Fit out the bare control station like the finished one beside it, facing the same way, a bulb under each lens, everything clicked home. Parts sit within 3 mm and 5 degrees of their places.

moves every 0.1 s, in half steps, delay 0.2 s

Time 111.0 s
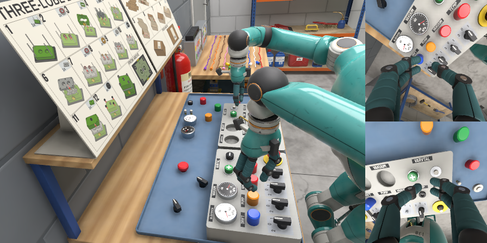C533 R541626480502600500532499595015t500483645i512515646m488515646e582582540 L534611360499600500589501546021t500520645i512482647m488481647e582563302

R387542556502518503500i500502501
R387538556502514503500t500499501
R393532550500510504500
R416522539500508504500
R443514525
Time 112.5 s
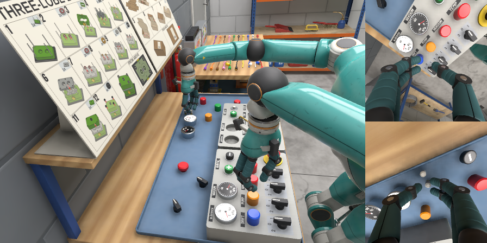C533 R497645503499600500551500586015t500483646i512516646m488515646e569590523 L534611360499600500589501546021t500520645i512482647m488481647e582563302

R500504500t500505500i500494500m500494500
Rt500505500i500494500m500494500
Rt500505500i500494500m500494500
Rt500501499i500498499m500498499
Rt500504498i500497498m500497498
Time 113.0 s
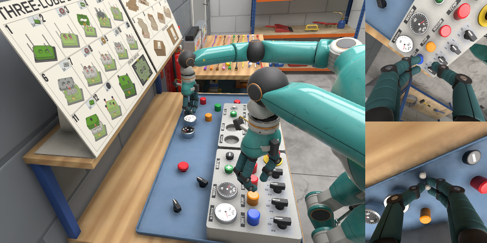C533 R497647503499600500551500586003t500490646i512509648m488510648e570592523 L534611359499600500589501546021t500520645i512482647m488481647e582563302

hold
Rt500506498i500496498m500496498
Ri500496499m500496499
R503498498
R519488489
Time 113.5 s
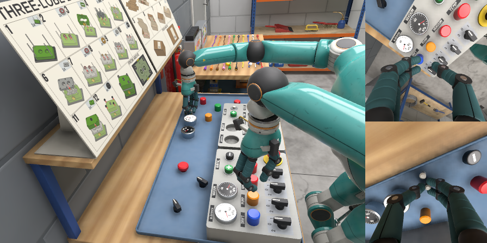C533 R497647503499600500551500586001t500491646i512509647m488509647e570592523 L534611359499600500589501546021t500520645i512482647m488481647e582563302

R542474477
R571456462
R593440449
R606436444
R609442441
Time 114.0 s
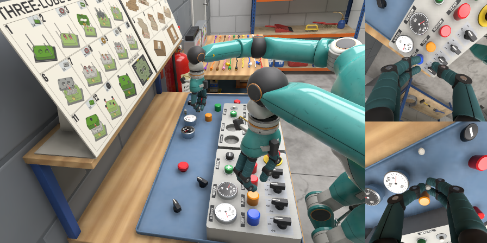C533 R509640496499600500551500586001t500491646i512509647m488509647e574590530 L534611360499600500589500546021t500520645i512482647m488481647e582563302

R610460439
R610480439e519482519
R610494439e513488513
R607498441
R583502452
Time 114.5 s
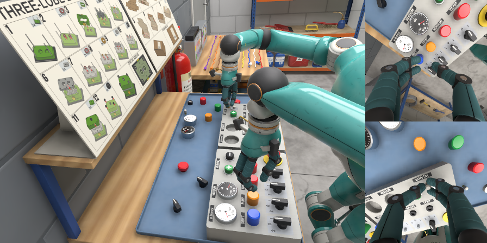C533 R539629479498600500551501586001t500491646i512509647m488509647e581584539 L534611359499600500589501546021t500520645i512482647m488481647e582563302

R557500466
R530502480
R509506492
R500506500
R498502501499500498500
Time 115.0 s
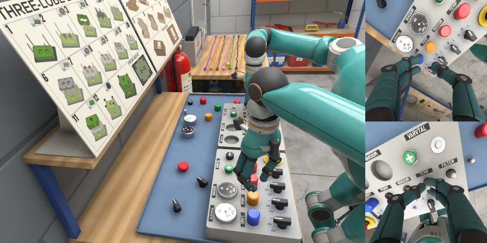C533 R556629470499600500551501586001t500491646i512509647m488509647e581583539 L534611359499600500589501546021t500520645i512482647m488481647e582563302

hold
R500500500
hold
R502502499503502498500
R501504497507502496500
R501506497
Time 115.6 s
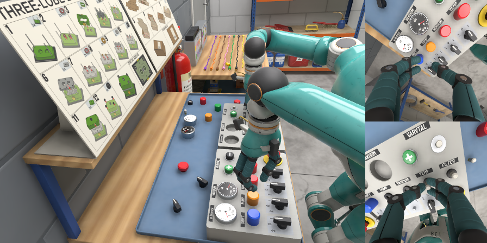C533 R556630470500600499551501586001t500491646i512509647m488509647e581584539 L534611360499600500589501546021t500520645i512482647m488481647e582563302

R502510499
R500512500
R500510500
hold
hold
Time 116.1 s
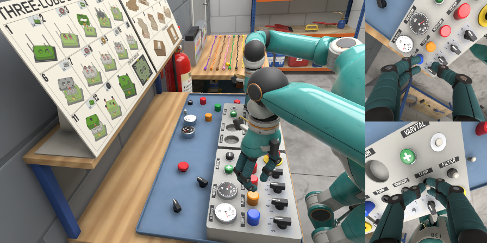C533 R556632469502600503552497585001t500491646i512509647m488509647e580585538 L534611360499600500589501546021t500520645i512482647m488481647e582563302

hold
Rt500502499i500498499m500498499
Rt500496499i500503499m500503499
Rt500493499i500507499m500506499
Rt500492500m500507500
Ri500507500m500507500
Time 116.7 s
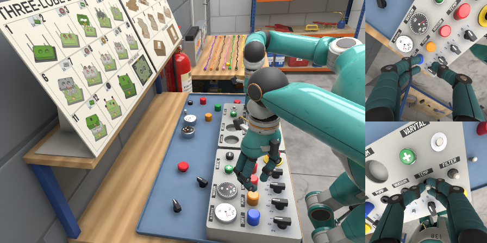C533 R556632469502600502552497585002t500490646i512509647m488509647e580585538 L534611360499600500589501546021t500520645i512482647m488481647e582563302

Rt500497500i500503500m500503500
hold
R500498500
R501488502
R502476503
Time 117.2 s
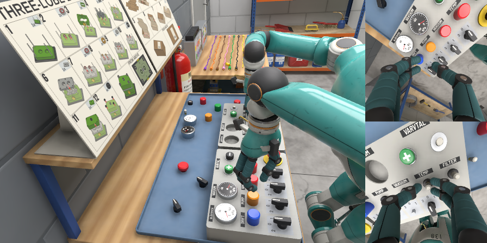C533 R556632469502600502552497585017t500483645i512516646m488516647e580585538 L534611359499600500589501546021t500520645i512482647m488481647e582563302

R506478510498500501500
R511486519497500502500
R512494521497500502500
R510500517497500502500
R503504510
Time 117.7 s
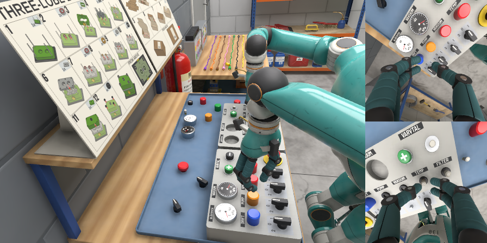C533 R558628472500600501552499585017t500483645i512516646m488516646e582583540 L534611359499600500589501546021t500520645i512482647m488481647e582563302

R501506502
R500512500
R500520500
R501526502t500499501
R502530503t500498502
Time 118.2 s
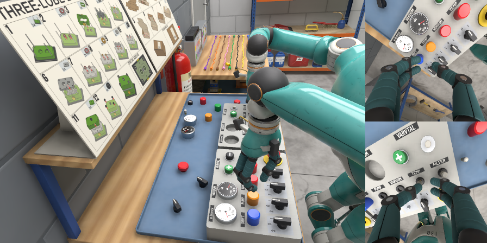C533 R558629474499600499552501585015t500484644i512516646m488516646e585583543 L534611359499600500589501546021t500520645i512482647m488481647e582563302

R503530505t500497503
Rt500496504
Rt500495505
Rt500494505
R504526507t500493505
R504512507t500492505
R502494508t500495504i500499500m500499500
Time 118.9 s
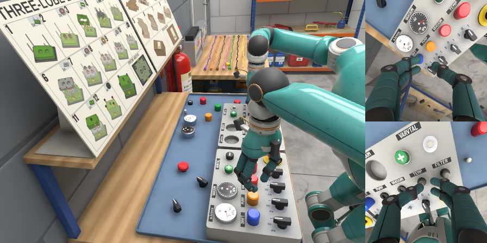C533 R558629473497600498552503585013t500487643i512516646m488516646e586584544 L535611359499600500589501546021t500520645i512482647m488481647e582563302

R486492511t500501500i500498499m500497499
R464494514t500501499i500499500m500499500
R437496526501500502500
R409498538502500503500
R397498546502500503500e488496488
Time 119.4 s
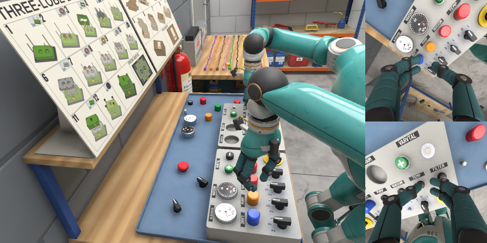C533 R555628476500600499552501585014t500484646i512515646m488515646e585583543 L534611360499600500589501546021t500520645i512482647m488481647e582563302

R395498547501500506500
R392496546502500508500
R392498546502498508500
R392506546502498508500
R392516546501500509500
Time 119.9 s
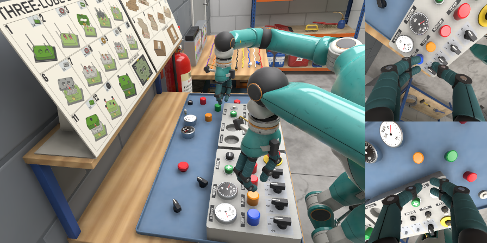C533 R527627488496600501552502585015t500483646i512515646m488515646e582583539 L534611359499600500589501546021t500520645i512482647m488481647e582563302

R394534545
R397550543501500506500
R419548532
R445534521
R471516510502500503500
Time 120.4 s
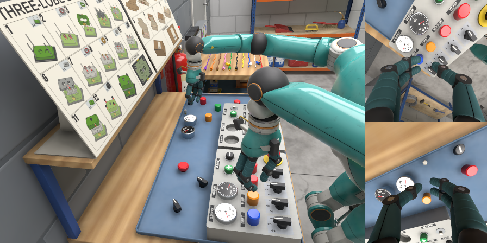C533 R498634501491600501552503586015t500483646i512515646m488515646e572586527 L534611360499600500589501546021t500520645i512482647m488481647e582563302

R490504503
hold
hold
R500516500
R500530500
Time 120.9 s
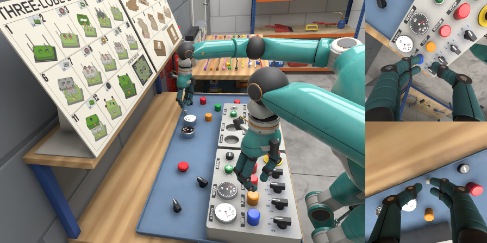C533 R491638504490599502552503586015t500483646i512515646m488515646e569588522 L534611360499600500589501546021t500520645i512482647m488481647e582563302

R500534500
R500528500t500505500i500497500m500496500
R500520500i500496500
R499510498t500505500i500496500m500495500
Rt500506500i500496500m500495500
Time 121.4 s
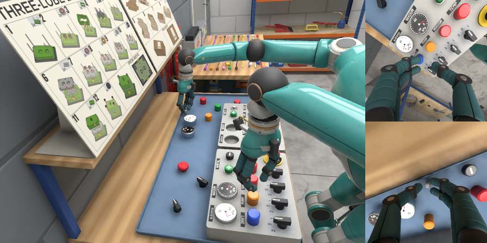C533 R491645504490599502552503586014t500484646i512515646m488515646e569591522 L534611360499600500589501546021t500520645i512482647m488481647e582563302

Rt500505500i500496500m500495500
Rt500505500i500496500m500495500
Rt500500499i500501500m500495500
Rt500504498i500498499m500498499
Rt500505497i500497498m500498498
